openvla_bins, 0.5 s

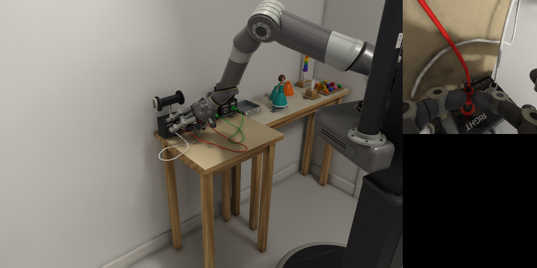R -69 -21 1444, -64 61 46, -70 -23 -67, 5, tips 0 -17 159, 30 94 177, 0 12 162, -30 94 177. Camera 703, -4 -88 -47

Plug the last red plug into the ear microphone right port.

124 126 132 128 128 128 0 128 136 121 128 129 127 128 117 116 128 129 127
